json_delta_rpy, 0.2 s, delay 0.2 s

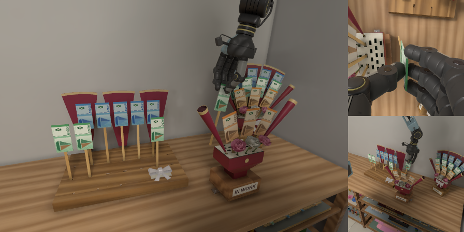R 694 -272 369, 12 18 -98, 98 -19 8, 0, tips 0 -12 175, 30 6 177, 0 8 178, -30 8 177. Base. Camera 188 232 490, 82 -47 -33, -49 -87 3

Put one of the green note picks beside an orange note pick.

{"arm": {"position": {"x": -22.8, "y": -38.6, "z": 10.9}, "rotation": {"roll": 3.0, "pitch": -0.1, "yaw": 0.5}}}
